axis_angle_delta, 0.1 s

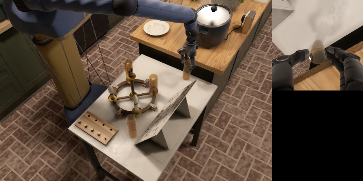R 881 139 127, 1 0 -100, -71 71 -1, 54, tips 0 -39 177, 15 38 178, -15 38 178. Base. Camera 1180 -1000 1255, -34 54 -77, 88 46 -7

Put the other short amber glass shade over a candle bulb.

position: 0.0 0.0 0.0; gripper: 4.7; thumb: 0.0 0.5 0.0; index: 0.0 -0.5 0.0; middle: 0.0 -0.6 0.0
base: 0.0 0.0 0.0
